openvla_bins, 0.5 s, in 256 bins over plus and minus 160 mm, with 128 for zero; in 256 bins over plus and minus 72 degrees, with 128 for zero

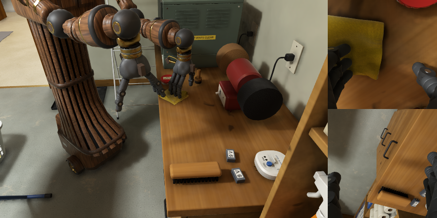R -78 -35 775, 9 82 56, 83 -38 42, 126, tips 0 -76 145, 23 74 146, 0 73 147, -23 75 147. L 90 -96 1101, 3 79 61, 66 -47 58, 94, tips 0 57 145, 23 -55 147, 0 -55 147, -23 -56 147. Camera 600, -1 -81 -59

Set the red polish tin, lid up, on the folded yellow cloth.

128 128 128 128 128 128 255 128 128 128 128 128 128 128 128 128 128 128 128 116 98 129 129 130 131 192 128 128 128 128 128 128 128 128 128 128 128 128
